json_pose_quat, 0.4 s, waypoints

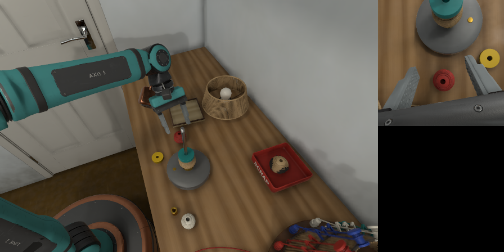R 493 269 925, 19 -44 -88, -92 -40 0, 68. Camera 518 -183 1441, 2 65 -76, 99 -12 -7
{"arm": {"position": [0.493, 0.269, 0.925], "rotation": [0.135, 0.810, -0.533, 0.205], "gripper": 0.068}}

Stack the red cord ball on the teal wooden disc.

{"arm": {"position": [0.490, 0.297, 0.870], "rotation": [0.133, 0.811, -0.533, 0.202]}}
